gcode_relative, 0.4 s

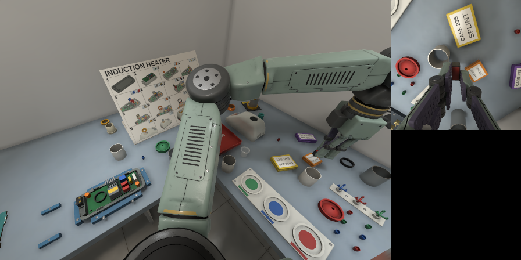R 372 -486 120, 0 -1 -100, 86 -51 0, 11. Base. Camera 234 -27 467, 69 -24 -68, -32 -95 0

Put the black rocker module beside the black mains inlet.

G91 G1 X40.4 Y102.5 Z1.4 A-0.1 B-0.2 C-6.9 S8.7
